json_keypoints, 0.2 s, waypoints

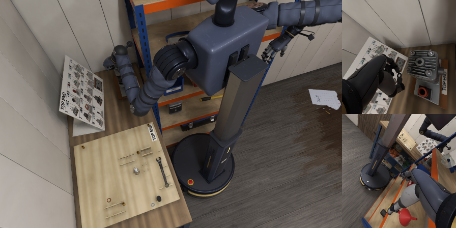R 17 -466 242, 0 0 -100, 13 99 0, 96, tips 15 -12 123, 21 106 124, 4 106 125, -13 107 122, -28 104 102. L 554 306 200, 0 1 -100, -91 -41 -1, 6, tips 17 -31 106, 18 -60 108, 7 -44 67, -10 -41 60, -22 -41 55. Base. Camera -428 561 1135, 46 -30 -83, -59 -81 -4
{"right": {"points": [17.4, -466.7, 361.5, 9.6, -523.9, 241.4, 24.8, -408.9, 241.7], "thumb": [15.0, -12.0, 123.1], "index": [21.1, 105.7, 124.2], "middle": [4.0, 106.2, 125.3], "ring": [-12.5, 106.7, 121.6], "little": [-28.1, 104.4, 102.2]}, "left": {"points": [553.0, 305.4, 319.8, 541.9, 301.0, 199.7, 565.2, 311.4, 199.9], "thumb": [17.0, -31.4, 106.2], "index": [18.5, -59.6, 108.2], "middle": [6.5, -44.2, 67.4], "ring": [-9.5, -41.0, 60.1], "little": [-21.6, -40.8, 54.5]}, "base": [0.0, 0.0, 0.000]}

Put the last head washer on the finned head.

{"right": {"points": [17.2, -466.4, 361.7, 9.3, -523.5, 241.5, 24.6, -408.5, 241.9], "thumb": [14.9, -11.9, 123.1], "index": [21.1, 105.6, 124.3], "middle": [3.9, 106.2, 125.3], "ring": [-12.6, 106.7, 121.6]}, "left": {"points": [575.1, 291.2, 310.7, 566.6, 285.9, 190.6, 586.0, 296.7, 190.8], "thumb": [16.6, -32.7, 105.0], "index": [19.1, -55.7, 106.2], "middle": [6.5, -44.2, 67.5], "ring": [-9.6, -41.0, 60.2], "little": [-21.4, -40.8, 54.6]}, "base": [0.0, 0.1, 0.000]}
